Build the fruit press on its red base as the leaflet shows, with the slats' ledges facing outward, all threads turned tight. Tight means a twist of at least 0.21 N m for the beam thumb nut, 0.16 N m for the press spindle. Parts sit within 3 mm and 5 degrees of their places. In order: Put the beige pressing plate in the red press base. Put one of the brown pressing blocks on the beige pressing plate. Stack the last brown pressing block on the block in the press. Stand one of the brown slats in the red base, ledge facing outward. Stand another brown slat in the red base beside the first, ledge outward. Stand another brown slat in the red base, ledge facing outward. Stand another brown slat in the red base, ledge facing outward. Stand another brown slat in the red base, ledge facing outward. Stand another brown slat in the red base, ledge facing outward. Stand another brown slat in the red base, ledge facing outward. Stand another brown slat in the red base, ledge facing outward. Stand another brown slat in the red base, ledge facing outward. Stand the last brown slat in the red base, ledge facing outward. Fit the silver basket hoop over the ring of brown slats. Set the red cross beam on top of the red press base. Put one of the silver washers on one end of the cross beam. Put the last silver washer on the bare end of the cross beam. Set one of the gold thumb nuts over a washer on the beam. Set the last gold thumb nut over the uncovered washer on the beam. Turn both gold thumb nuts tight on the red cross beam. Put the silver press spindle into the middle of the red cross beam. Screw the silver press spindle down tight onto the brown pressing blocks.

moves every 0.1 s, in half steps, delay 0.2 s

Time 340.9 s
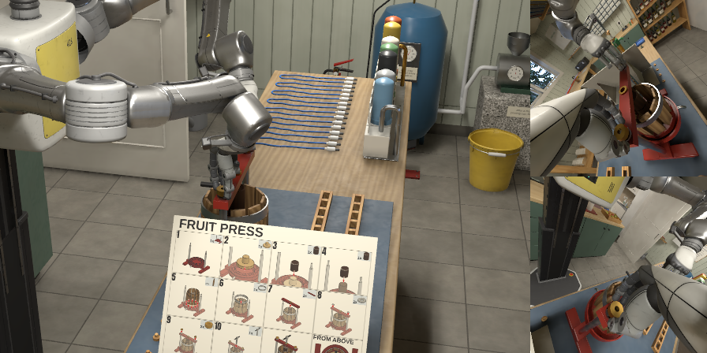C527 R485708642501600500457501590031t515527635i525574636m506575636r489543571e436634568 L496708703513599501473503596030t515472635i526426636m507426635r489457571e467627807

R499500504498384500500e569514584 L500498500482384500500e544572453
R498500502498382500500e561500584 L498498498484382499500
R498496500498384500500 L495498495485384499500
R496498499496416501500e533504553 L493500495491416498500
R497498496496460501500 L493500495500462498500
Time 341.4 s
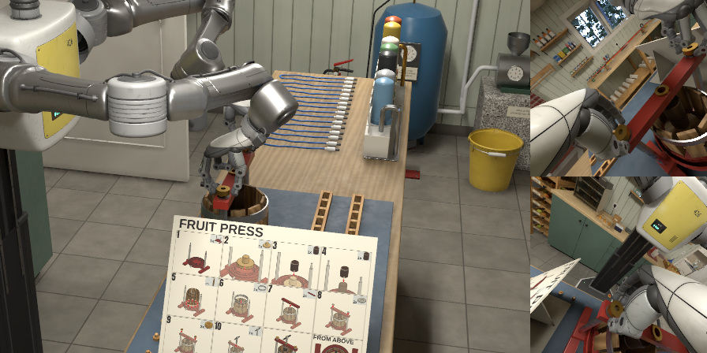C527 R485708642501600501401500512031t515527635i525574636m506575636r489543571e451636586 L496708702512599498405512528030t515472635i526426636m507426635r489457571e477645795

L496498499
L496498501
hold
hold
Rt501504500i500496500m500497500 Lt501496500i500503500m500503500
